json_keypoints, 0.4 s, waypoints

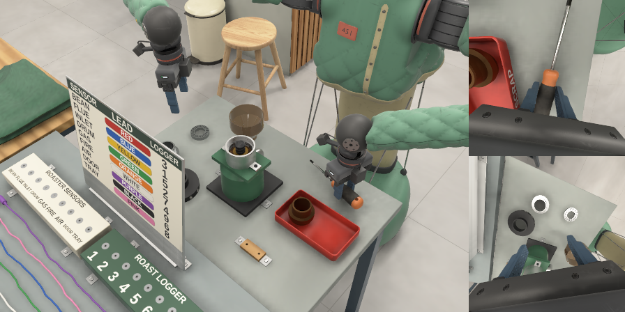R 667 -283 227, -1 5 -100, -92 -40 -1, 78. L 574 160 32, 0 0 -100, -91 42 0, 32. Camera 1343 393 989, -55 -42 -72, -56 83 -5
{"right": {"points": [668.0, -289.2, 347.0, 711.8, -263.2, 227.8, 622.1, -302.6, 226.6]}, "left": {"points": [573.8, 160.2, 152.3, 550.5, 170.8, 32.2, 597.3, 148.9, 32.3]}}

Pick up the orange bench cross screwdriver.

{"right": {"points": [660.1, -216.4, 367.6, 692.9, -191.1, 248.8, 618.9, -175.0, 256.1]}, "left": {"points": [578.8, 170.3, 190.4, 570.7, 147.4, 72.4, 590.1, 153.5, 71.6]}}
